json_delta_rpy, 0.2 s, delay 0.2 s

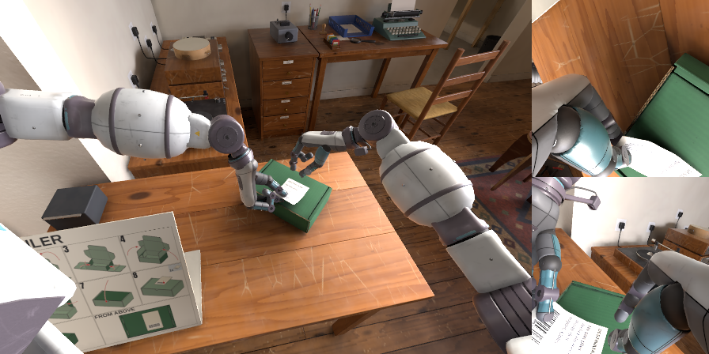R 689 191 895, -31 27 -91, 17 96 23, 3, tips 21 41 153, 24 75 155, 9 55 93. L 570 198 882, 52 -67 -53, 73 3 68, 0, tips 21 -47 154, 25 -64 155, 9 -54 85. Base. Head 29 48. Camera 186 37 1437, 58 32 -75, 48 -88 0

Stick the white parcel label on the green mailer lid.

{"right": {"position": {"x": 0.6, "y": -0.9, "z": -1.1}}}
